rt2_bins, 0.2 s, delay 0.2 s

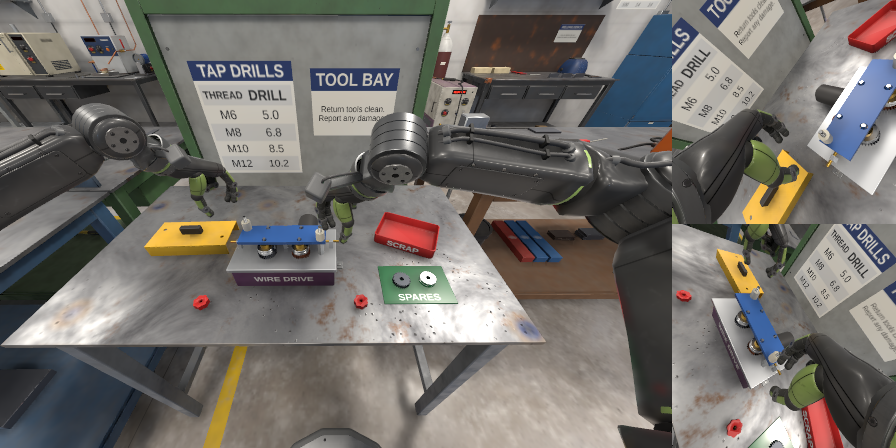R 446 2 1017, 0 0 -100, 82 58 0, 35, tips 15 22 124, 24 72 125, 6 72 125, -10 40 66, -21 39 60. L 539 272 1013, 2 0 -100, -90 43 -2, 46, tips 15 -18 124, 23 -81 126, 6 -77 125, -10 -40 66, -21 -39 60. Base. Head 0 40. Camera 107 1 1318, 76 0 -64, 0 -100 0

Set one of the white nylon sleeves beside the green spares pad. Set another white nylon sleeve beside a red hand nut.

0 136 136 128 127 128 128 162 128 128 128 128 128 128 128 128 128 128 128 128 128 128 128 123 114 128 129 128 118 162 128 126 127 128 131 127 128 128 127 128 128 128 128 128 128 128 128 128 128 128
